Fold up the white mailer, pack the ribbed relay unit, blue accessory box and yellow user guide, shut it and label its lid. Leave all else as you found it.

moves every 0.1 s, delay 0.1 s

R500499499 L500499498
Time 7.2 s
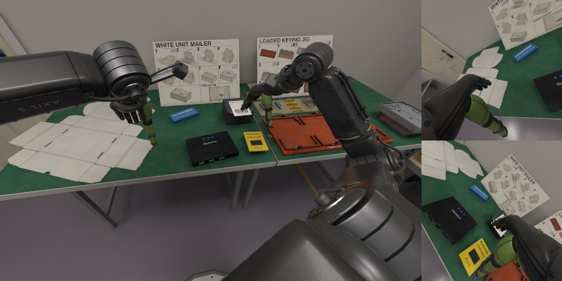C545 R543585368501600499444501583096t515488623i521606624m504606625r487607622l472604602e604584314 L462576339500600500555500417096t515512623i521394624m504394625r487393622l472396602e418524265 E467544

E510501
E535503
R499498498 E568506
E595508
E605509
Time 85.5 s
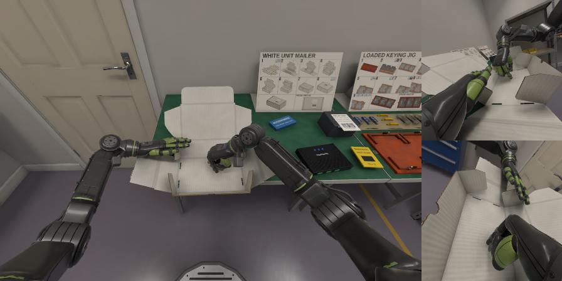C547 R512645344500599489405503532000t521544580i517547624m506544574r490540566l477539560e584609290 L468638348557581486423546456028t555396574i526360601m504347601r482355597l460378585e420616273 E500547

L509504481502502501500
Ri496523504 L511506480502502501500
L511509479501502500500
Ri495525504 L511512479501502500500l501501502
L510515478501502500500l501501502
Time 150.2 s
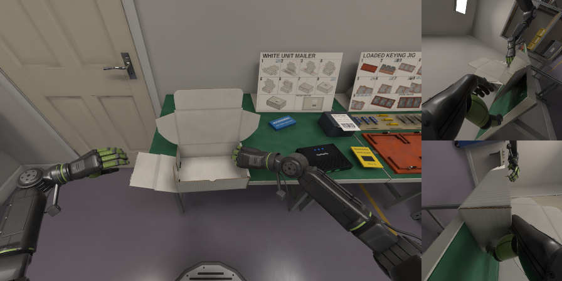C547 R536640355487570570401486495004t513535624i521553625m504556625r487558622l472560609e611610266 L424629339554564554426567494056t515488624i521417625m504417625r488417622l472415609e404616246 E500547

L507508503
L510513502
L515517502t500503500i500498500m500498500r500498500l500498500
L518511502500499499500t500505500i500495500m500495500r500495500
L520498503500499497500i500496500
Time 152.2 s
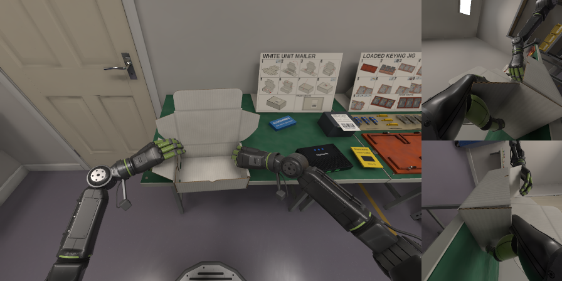C547 R536640355487570570401487495004t512535624i521553625m504556625r487558622l472560609e611610266 L475622345552558563429570494073t515496625i521409625m504408625r488409622l473409608e424628245 E500547

L523527507507493523500t500501500i500501500m500502500l500500501
L523527507507494517500t500508499l500501500
R503502503500500501500 L504501504500500500500t500508499i500500499m500503500r500504500l500504501 B500500500
L500497503499500495500t500502499l500502501
R502502503501500500500
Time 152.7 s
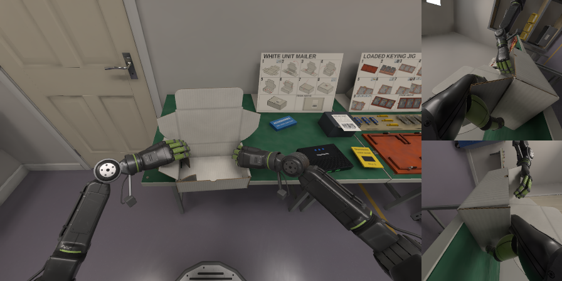C547 R536640355487571569401487495004t512535624i521553625m504556625r487558622l472560609e611610265 L475623346541567562418556494068t515496624i521413625m504413625r488412622l472410609e419625248 E500547

L501502499t500499500
Lt500499500
Lt500498500
hold
Lt500498501
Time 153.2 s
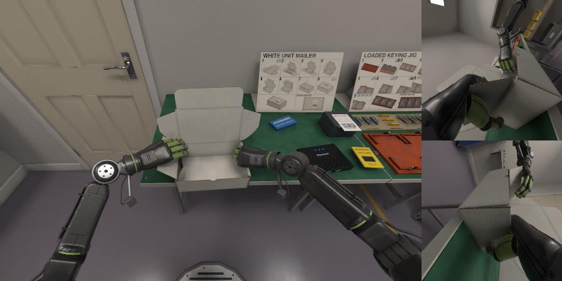C547 R536640355488571569401487495005t513535624i521553625m504556625r487558622l472560609e611610266 L475623346540566564418557493066t515494624i521413625m504414625r488413622l472411609e420626247 E500547

L499502499501499498500t500502501i500497500m500496500r500497500l500497499
R499504499 L491500498499501491500
R499505499 L483496497498503483500t500502500
R499506499 L479493497498504480500t500501500
R499507499 L477493498498504481500
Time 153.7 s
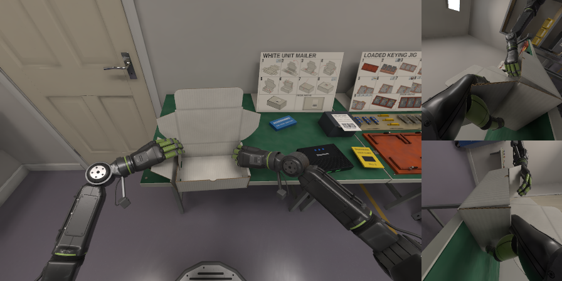C547 R536640355487571569401487495005t512535624i521553625m504556625r487558622l472560609e610610266 L470621344556558560431572495072t515497624i521411625m504410625r488410622l472408608e421626245 E500547

R499508499 L473493498498503487500
L467494498498502494500
L461496498499501500500t500499500
L456496498500500503500t500496500i500505500m500505500r500504500l500505501
L450496497500500505500
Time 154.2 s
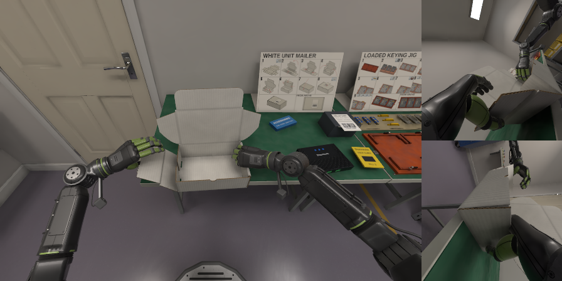C547 R536640355487571569401487495004t512535624i521553625m504556625r487558622l472560609e610610266 L452619343563553557439579495070t515496625i521412625m504411625r488411622l473410609e415624246 E500547

L446496497499500506500t500496500m500505500r500504500
L445497497499500509500t500496500r500503500l500501500
L450499497499500510500t500495500i500504500
L470499499t500501500i500501500
Lt500494500i500504500m500502500
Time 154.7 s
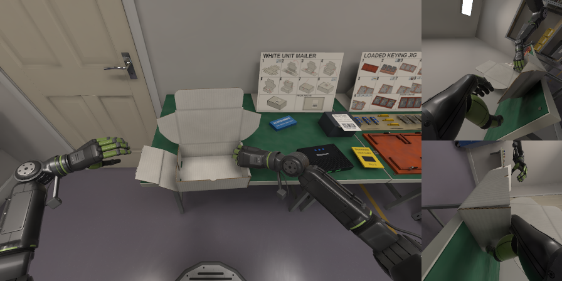C547 R537640355488571569401487495004t512535624i521553625m504556625r487558622l472560609e611610266 L426618341556561556429570494059t515490625i521418625m504416625r488415622l473414609e403615247 E500547

L501500501500500501500t500500499i500499500m500501500
Lt500500499
L503504500t500499500i500500501r500502500l500502500
L509519500499500502500t500499500i500501500m500501500
L515532501499500503500i500501500e509507495
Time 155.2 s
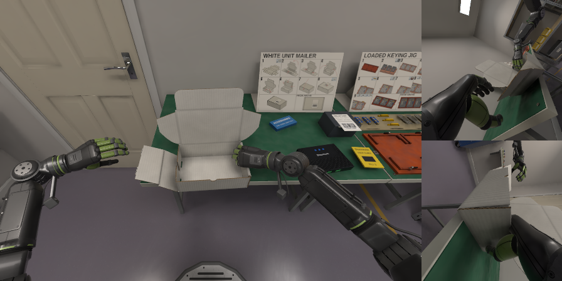C547 R537640355487571569401487495004t512535624i521553625m504556625r487558622l472560609e611610266 L427622341555562556428569494056t515488624i521418626m504417625r488417622l473415609e404616247 E500547

L517532502
L516522501t500503500i500497500m500498500r500498500l500497500
L519508501
L523496502500500498500t500506500i500494500m500495500r500494500l500495499
L524487502501500495500
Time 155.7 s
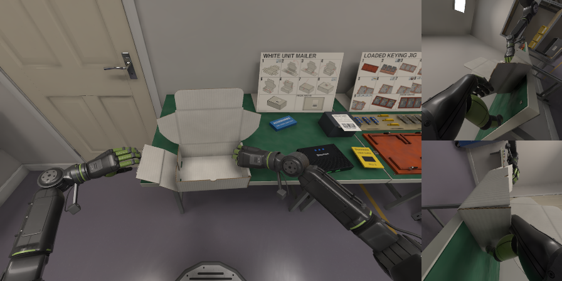C547 R537640355488571569401487495004t512535624i521553625m504556625r487558622l472560609e611610266 L437630342555562556428569494062t515491624i521415625m504415625r488414622l472412609e409620245 E500547

L523485502501500494500m500496500
L521486502500500494500m500497500l500499500
L521489502500500494500t500503500i500498500m500495500r500498500l500497500
L526490502500500494500
L527491502500500495500i500498500
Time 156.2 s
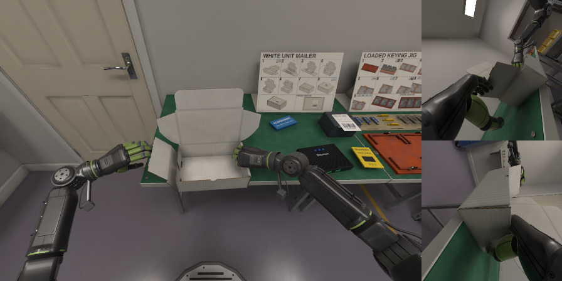C547 R537640355488571569401487495004t512535624i521553625m504556625r487558622l472560609e610610266 L450623343561555556436577494072t515496624i521411625m504408625r488410622l472408608e415624246 E500547

L518494501
hold
Lm500501500
Lm500502500
hold
hold
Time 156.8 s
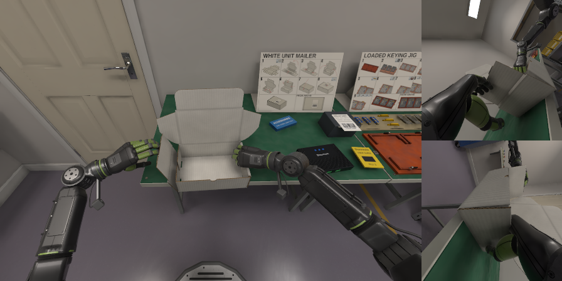C547 R536640355487571569401487495004t512535624i521553625m504556625r487558622l472560609e610610266 L454622343562554557438578495072t515497624i521410625m504409625r488410622l473409609e417625246 E500547

hold
L499499500
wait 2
L503499500i500499500
L515498501500500499500t500502500i500497500m500498500r500498500l500497499
L529496502501500498500t500504500i500494500m500496500r500496500l500495498e511505500
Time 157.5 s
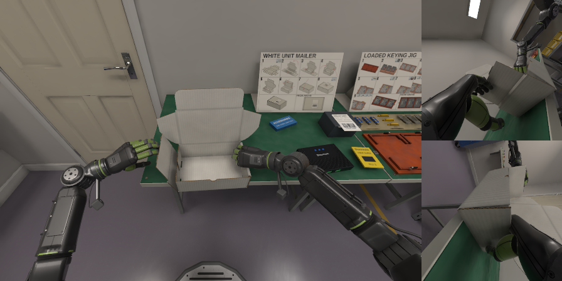C547 R536640355487571569401487495004t512535624i521553625m504556625r487558622l472560609e610610266 L455621343562554557438578495072t515497624i521410625m504409625r488409622l473409609e418625245 E500547

L534497503501499497500e515507499
L533499502502497498500i501495499e518508497
L530504502503496502500e516507495
L527507502503496507500t500497500i500503500m500504500r500503500l500502501
L523510502504495513500t500492501m500502500
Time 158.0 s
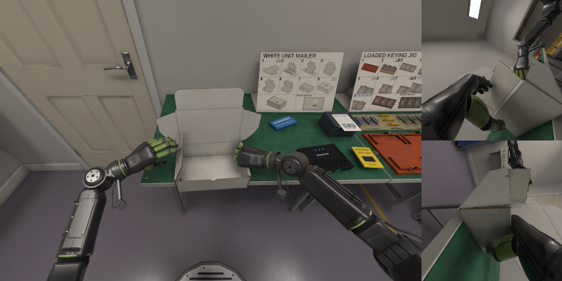C547 R536640355487571569401487495004t512535624i521553625m504556625r487558622l472560609e610610266 L472621344560552561438578495081t515501624i521404625m504406625r488406622l473405607e426628244 E500547

L520513504505494517500t501485501i500508501m500504500
L516516506505494520500t501480500i500511501m500505500
L513516507505494521500t500504499i500502500m500501500
L508510505504497513500t500510499
Lt502511499i500496499
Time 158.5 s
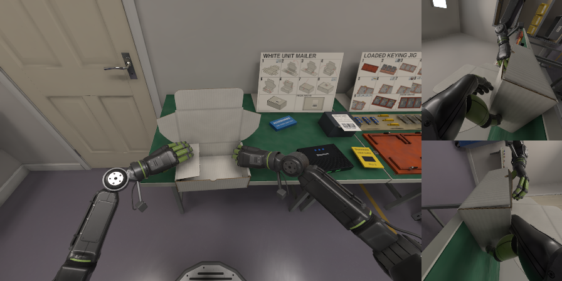C547 R537640356488571569401487495004t512535624i521553625m504556625r487558622l472560609e610610266 L480629347534562571416554493065t514491624i521412626m504411625r488409622l473407608e426628244 E500547

L501501501500500501500
Lt500501500i500498500
Lt500499500
hold
Lt500496500m500502500r500501500l500502501
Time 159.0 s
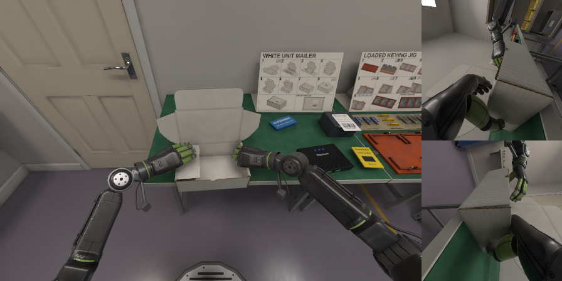C547 R536640355487571569401487495004t512535624i521553625m504556625r487558622l472560609e610610266 L480629347533562571416553493074t515498624i521408625m504410625r488409622l473407608e426628244 E500547

L500501501499500504500t500492500i501501500m500505500r500504500l500505501
L500503501498500509500m500505500
L500504501498501512500i500501500m500505500r500504500l500505500
Rt506521493i499491496r501497499 L500505502497501513500t500493501i500505501m500501500r500504500l500502500
L500504502497501513500t500493501m500499500
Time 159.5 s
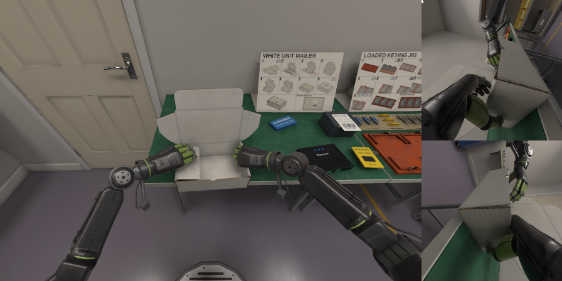C547 R536640355487571569401487495004t512535624i521553625m504556625r487558622l472560609e610610266 L480631348525568569409541493064t515491624i521409625m504416625r488413622l473414609e423627248 E500547

L500504502497501513500t500493500i500506500m500501500r500504500l500502500
L499506502496500512500
L499507502495500511500t500495500i500504500m500503500r500503500l500503500
L499507502494501510500t501493499i500506500m500504500r500504500l500503500
L499507503494501510500t501493499i500506500m500504500l500503500e503497515
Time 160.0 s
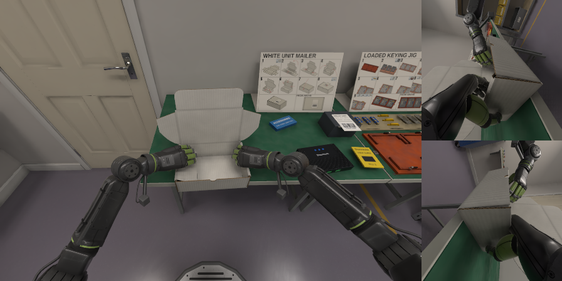C547 R536640356487571569401487495004t512535624i521553625m504556625r488558622l472560609e610610266 L479634348509577564402519491052t515483624i521415625m504417625r488418622l473417609e422625255 E500547

L499508502492501509500t501492499i500506500m500504500r500504500l500504500e504497515
L499508501490501507500t501491499i500506499m500505499r500504500l500504500
L498508501487501505500t501490499i500506500m500505500r500504500l500504500
L498509500485501503500t501490498i500506499m500505499r500504499l500504500
L498510499484500502500t502489498i500507500m500504500r500504499l500504500
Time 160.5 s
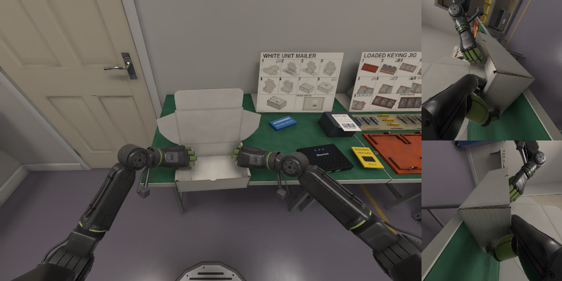C547 R536640355487571569401487495005t512535624i521553625m504556625r488558622l472560609e610610266 L478639348500588548400504491036t515475623i521423625m504425625r488425622l473423609e423622265 E500547

L499510499484500502500t502489498i500507499m500505499r500504500l500504500
L499507499488500501500t502489498i500507499r500503500
L499503499493501500500t502488497i500507499m500504499r500503500l500503500
L499502499496501500500t503487497i500506499m500504500r500503500l500503500
L500501500497500500500t503487496i500506499m500504500r500503500l500503500
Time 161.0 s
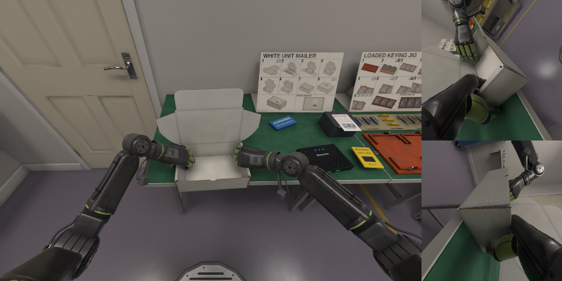C547 R536640355487571569401487495004t512535624i521553625m504556625r488558622l472560609e610610266 L476643347498596528400500492022t514468622i520431624m504431624r488430621l473428609e424619271 E500547

L500501500t503486496i500507499m500504500r500503500l500503500
L500501500498500500500t503485495i500508498m500505499
L499501500t503484495i500509498m500505499r500502500l500502500
L499501500498500499500t504483495i500509498m500506499r500502500l500502500
L499501500498500499500t504482494i500509498r500502500
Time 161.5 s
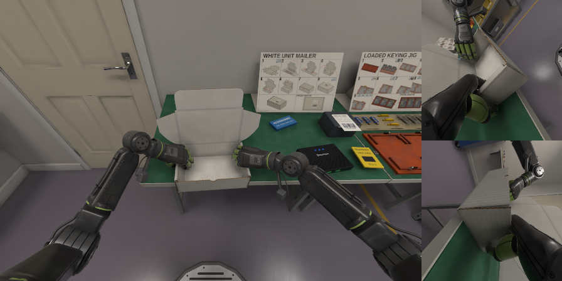C547 R536640355487571569401487495004t512535624i521553625m504556625r488558622l472560609e610610266 L476643347498597525400500491016t514465622i520434624m504434624r488434621l473432609e424619272 E500547

L500501500498500499500t504482493i500510497m500506498r500502500l500502500
L500501499499500498500t504481493i500510497m500507498r500503500l500502500
L500500499500500496500t504481492i500510497l500502500
L501500499501501495500t504481493
L502499500501501495500t504482493i500507499m500505499r500502500l500502500
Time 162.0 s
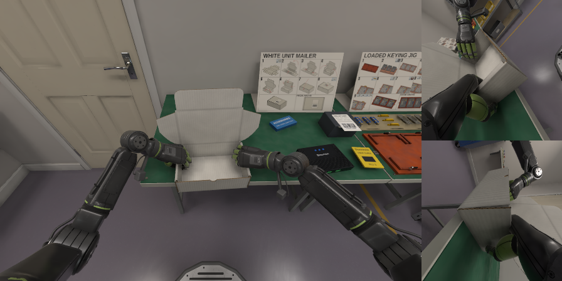C547 R536640355487571569401487495005t512535624i521553624m504556625r488558622l472560609e611610266 L475643347502597522400504491005t515459621i521440623m504439623r488438621l473435609e424619272 E500547

L502499500501500495500i500507498l500502500
L502499500501500495500t504482493i499509498m501507498r500503500l500503500
L502499499500500495500t504480492i499509497m501507497r500504499
L502499500500500495500m501508497l500502500
L501499500501500495500t505479491i500509497r500504498
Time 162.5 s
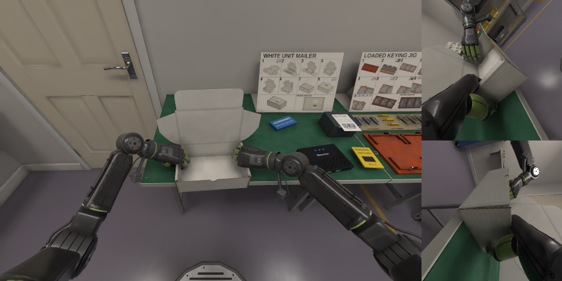C547 R536640355487571569401487495005t512535624i521553624m504556625r488558622l472560609e610610266 L474643347509597523401512492004t514459622i520441624m504440624r488439622l472438609e423619270 E500547

L501499500501500495500
L501499500501499496500
Lt505480491
Rm500496498r500498499l502498500
Ll501503499
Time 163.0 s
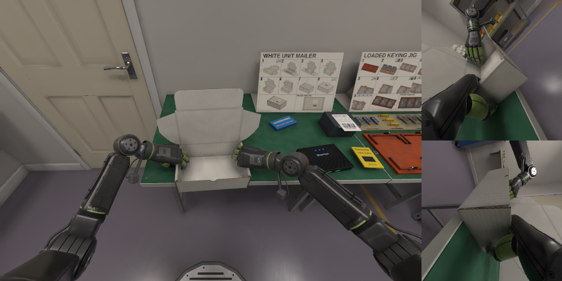C547 R536640355487571569401487495004t512535624i521553624m504556625r487558622l473560610e610610266 L474643347514596523402517492004t515460622i521441624m505440624r487439622l472437609e423620269 E500547

L502498500501500499500t505481492i500508497
L502498501509499499500t504487495i500505498m500506497r501503499
L503497502520496500500t504491497i500502499m500505497l500501500e501512474
Rt505522492i499492497l499498499 L503496503526495501500t503494499i499500500m499504498r500502499
L503497505528495502500t501496499i499498500m499503498r500501499
L502499506527495503500t498495499i500497501m500502499r500501500
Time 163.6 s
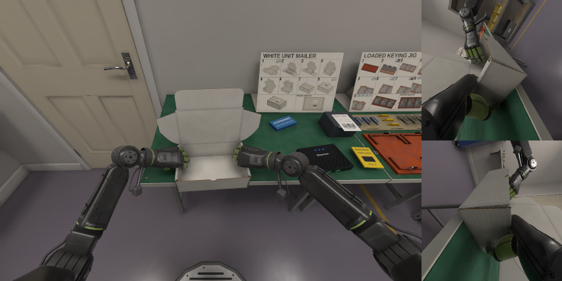C547 R536640356487571569401487495004t512535624i521553625m504556625r487558621l472560609e610610266 L475641350509582557402516492008t520464624i520440624m504441623r488439621l473437609e423625258 E500547

L501503505525496504500t495495498i500499500m500501500r500499500
L500508503519497503500e507509474
Rl501498500 L500514502511499502500t497493498m500499501r500501500e507506482
L500516501r500501500
hold
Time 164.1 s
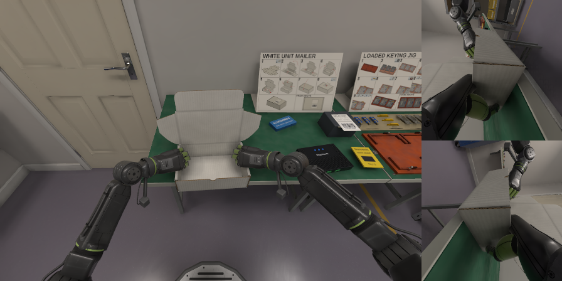C547 R536641356488571569401487496005t512535624i521553625m504556625r487558621l472560610e610610267 L475640352505571570402516491010t517465624i520440624m504441624r488439621l473437609e425627251 E500547

Lt499494498
Li500499500
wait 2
R499503499t505521493l501497499 L500508500t499493498i500501500
R499498500t505519494i499492497 L500499501t500488496i500503500m500501500r500501500
R502491502 L504492504t500488496
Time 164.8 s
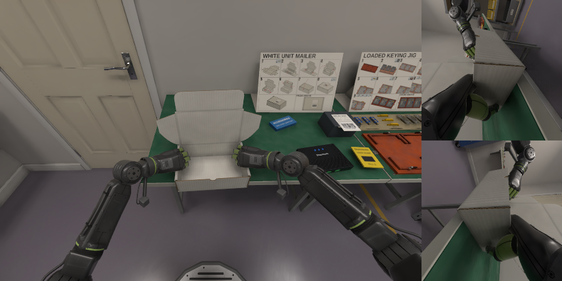C547 R536640355488572569401487495005t513535624i521553625m504556625r487558621l473559609e610609266 L475639351504572569401514491009t517464624i520440624m504440624r488439622l473437609e425627251 E500547

R508484506502500501500t504518494i499493497m500497499l501499499 L509485508t500487496i500503500
R517484512502501501500r500499500 L519484515506501500500i500502499m500503499r500502499
R524489517501502501500t504517494 L526488521i500502499
R528493520500502501500l499501500 L529493524502502500500t500487496
R528497521r500498499 L530496525
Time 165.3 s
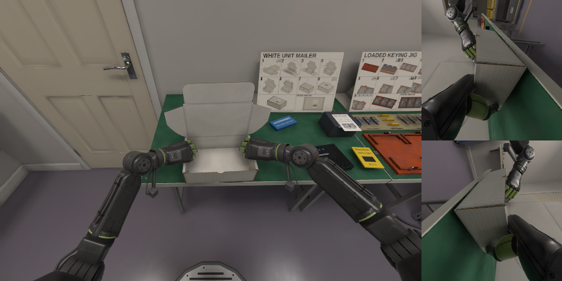C547 R547635362489571570401487497005t513535624i520553625m504556625r487558622l474560609e613605268 L485634360505569573401514494006t517463624i521442624m504441625r487439621l473437609e431626261 E500547

R528499521500502500500 L530498524502501499500e516494527
R526501520 L528500523502501499500e511491526
R523504517500502501500 L525504521501502499500e506489526
R520507515 L521507518e501487523
R512511509t503516495r501499500 L513511511e498491514
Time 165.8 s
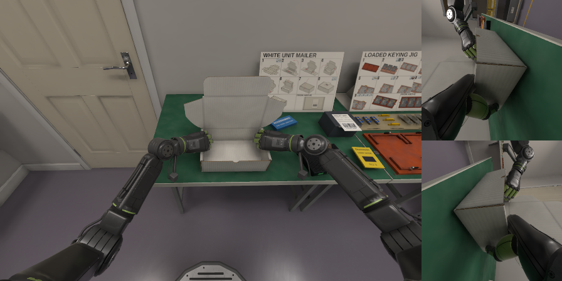C547 R561637373490571570401487500005t513534624i520553625m504556625r487558621l473561609e612604271 L499637372507568573401514497006t517463624i521442624m504441625r487439621l473437609e436621274 E500547

R504510504 L505510504e497495506
R500506500 L501507500
R499503500 Li500501500
hold
hold
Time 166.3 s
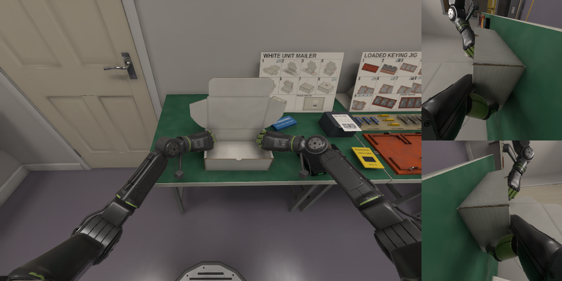C547 R562640374490571570401486500005t513535624i520554625m504556625r488558622l473561609e611604272 L501639374507569572401514496007t517463624i521443624m504441625r487439621l473437609e436619278 E500547

Lt499486495
Lr500501500e490497501
Le480491505
Le478488507
Lr500502499e479487508
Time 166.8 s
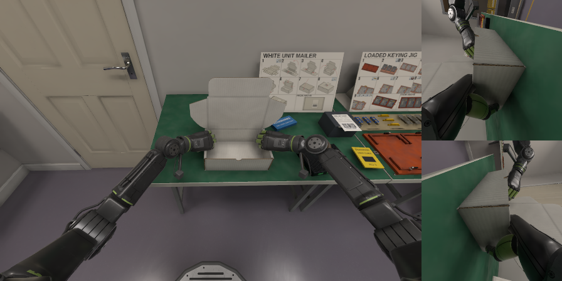C547 R562640375491571569401486500005t513535624i520554625m504556625r488558622l473561609e611604272 L501639374507570571401514496007t517463624i521443624m504441625r487439622l473437609e430615281 E500547

Le481486508
Le484488507
hold
hold
hold
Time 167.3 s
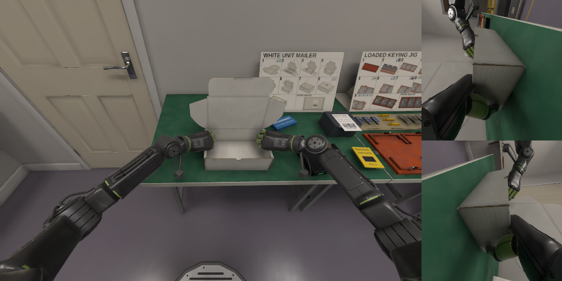C547 R562640374491571569401486500005t513535624i520554625m504556625r488558622l473561609e611604272 L501639374507570571401514496007t517463624i521443624m504441625r487439621l473437609e423609285 E500547

R500499499500500500500 L500499499500500500500
hold
hold
hold
hold
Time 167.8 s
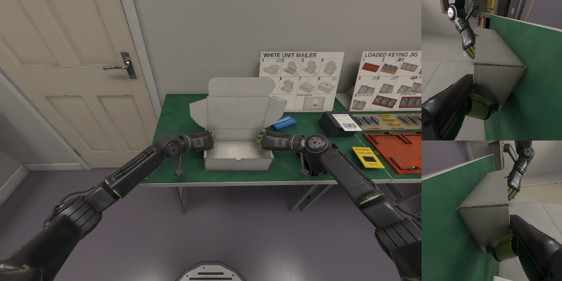C547 R562640374491572569401487501005t513535624i520554625m504556625r488559622l473561609e612604272 L501639374507571570401514496007t517463624i521442624m504441625r487439621l473437609e423609285 E500547

hold
R499499499500500500500 L500499499500500500500
hold
Lm500503499
hold
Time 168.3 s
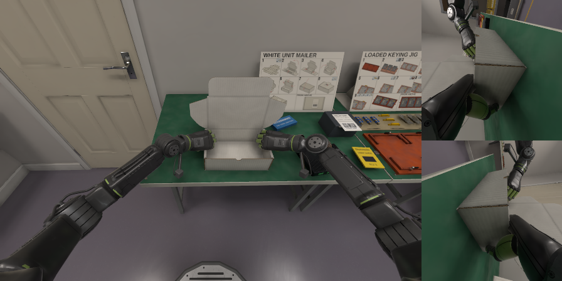C547 R562640374491572569401487501005t513535624i520554625m504556625r488559622l473561609e612604272 L501639374507571570401513496007t517463624i521442624m504441625r487439621l473437609e423609285 E500547

hold
R499499499501500500500t501508498i500496499m500498499 L500500499502500499500t500492497m500502499r500501500
R499500499502500500500t500501500i500499500m500499500r500499500 L500501498504500499500t500499500i500501500m500501500r500501500l500501500
R499501499t500498500i500502500m500502500r500502500l500502500 L500502498505500499500t500502500i500498500m500498500r500498500l500498500
R499501500502500500500t500496500i500504500m500504500r500504500l500505500 Lt500502500i500496500m500496500r500497500l500497500
Rt501495499i500509500m500507499r500506500l500505500 L499503498i500497500r500497500l500497500
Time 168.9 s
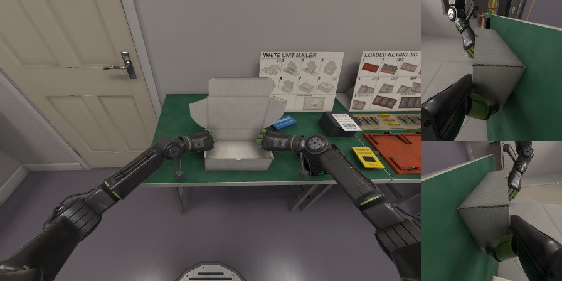C547 R562640374491571570401487500010t512532625i521556625m504558625r488560622l473563609e611604272 L501638374508569572401515497011t517466625i521441624m504439625r487437621l473435609e423610284 E500547

Rt502496500i500507500m500505500r500504500l500502500 Li500501500m500499500r500499500
Rt502500500
Lr500501500
hold
R499500499l499500500
Lt499500499
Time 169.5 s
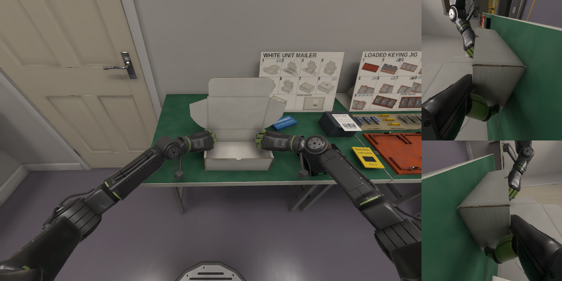C547 R562640374491571570401487500017t514530624i521563625m504563625r488564622l472565609e611604272 L501638374508569572401515497012t517467624i521442624m504438625r487437622l473434609e423610284 E500547

hold
R500494495500500499500t501495500i500506500m500506500r500505500l500506500 L499497495500501503500t499508499i500493501m500494500r500494500l500494500
R501483488498498496500 L499486487498502505500t499508500i500492501l500495500
R502469482494497494500t500490500i500510500m500509500r500509500l500510500 L498471481493502507500t499511500i500487501m500490500r500490500l500491500
R502458478486497493500t500493500 L497458477485501508500t499507501
R499458477480500493500t500491500i500508500m500508500r500508500l500508500 L491458476480498507500t500510501i500489501m500490501r500491500l499492500
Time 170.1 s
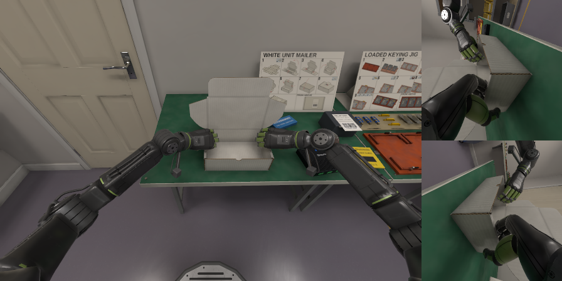C547 R563629367494578562400494498036t515522624i521573625m504572625r488573622l472575609e618596272 L500628366503578563400506498034t515478624i521429625m504428625r487427622l473425610e421605288 E500547

R493467479478505494500t500492500i500507500m500508500r500507500l500506500 L480467475478493505500t500508500i500492500m500492500r500493500l499493500
R486479480478509495500l500505500 L468478475478488503500t500506500i500494500
R480486482479512496500 L459486474478483502500
R477490483480513497500 L455490474479481501500
R477492483480513497500 L454492474479481501500
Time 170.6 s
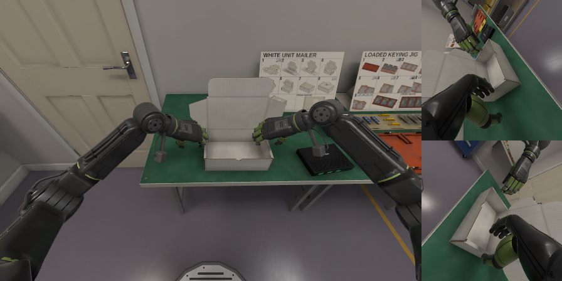C547 R557618356509596527401505515051t515514624i521579625m504580625r488580622l472582609e616588282 L483618352489596527403496475051t515486624i521421625m504420625r487420622l472418610e412597289 E500547

R478493483480513497500 L454493474479480502500
R478494483481514497500 L454493475479480502500
R483495486484511498500 L463494480483484501500
R491496493492506499500 L480496489491492501500
hold
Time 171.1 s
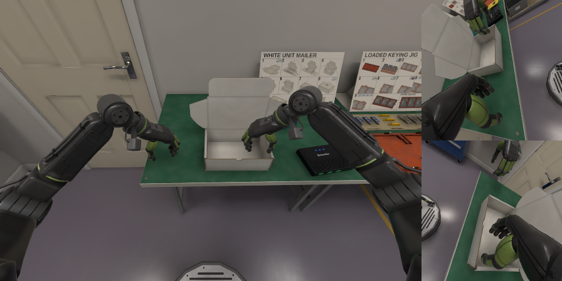C547 R548616348516599495407517531051t515514624i521580625m504580625r488580622l472582609e609587291 L464616340485599494414483452051t515486624i521420625m504420625r487420622l472418610e402593283 E500547

R501499499
L501499499
hold
hold
R500499497 L499499498
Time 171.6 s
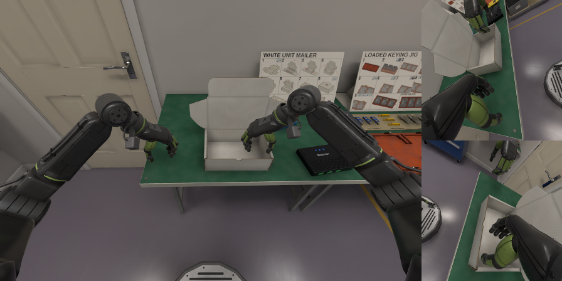C547 R548616348516599495407517532051t515514624i521580625m504580625r488580622l472582609e609587291 L464616339484598493414483452051t515486624i521420625m504420625r487420622l472418610e402593283 E500547

hold
R501498498 L500499498
hold
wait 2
Lt509495501i501492500m500497501r500499500
Lt537476496i502476497m500486502r500491501l500498499
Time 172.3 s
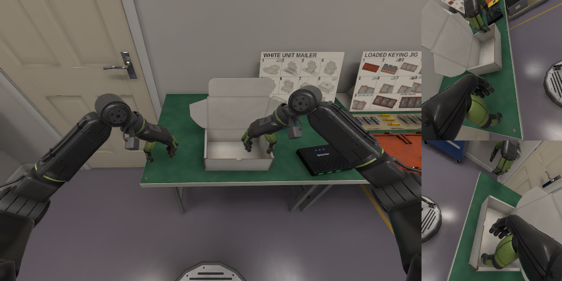C547 R548616347516599495407517532051t515514624i521580625m504580625r488580622l472582609e610587290 L464616339484598493414483452051t515486624i521420625m504420625r487420622l472418610e402593283 E500547

Lt552453481i504454486m500454496r499476500l497490497
Lt542436463i505450476m501438482r497456491l492474489
Lt506434455i504464477m501448476r496452481l490469483
Lt487454467r497468483l492472480
Lt484477483i501494493m500490491r499486489l496485487
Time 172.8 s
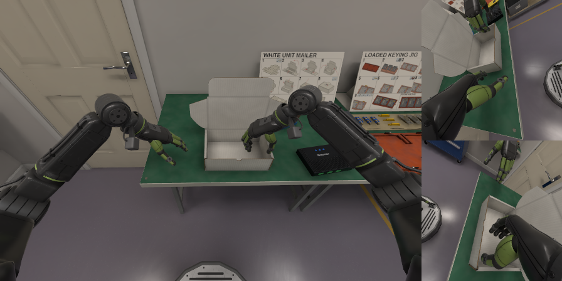C547 R548616347516599495407517532051t515514624i521580625m504580625r488580622l472582609e609587290 L464616339484598493414483452039t569410584i526360601m504352608r484368610l463388596e402593283 E500547

Lt492493496r499492492l498494493
Lt496498500r499493493l499498497
Rt510505501i501508500m500502501r500501500 Lt498499500i500499499
Rt537524496i502524497m500517503r499509500l499502500
Rt552547481i504546486m500544497r498522500l497509498 Lt501500500
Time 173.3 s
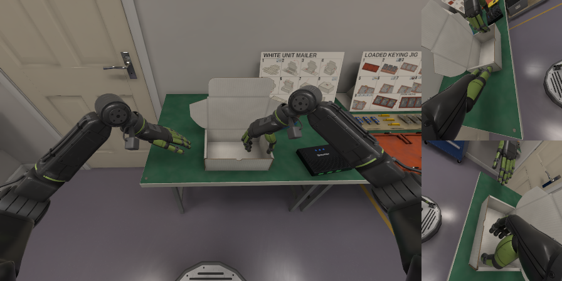C547 R548616347516599495407517532052t521516625i521585625m504582626r488581622l472582609e609587290 L464616339484598493414483452030t556396574i527357597m504347602r482355598l460377585e402593283 E500547

Rt542563463i505548478m500561482r497543491l492525490
Rt506566455i503532480r496549481l490534480
Rt488545468i502514489r497533483l492525483 Lt499500500
Rt484523483i501509491m500510491 Lt498499500
Rm500508492r499509491l498507493
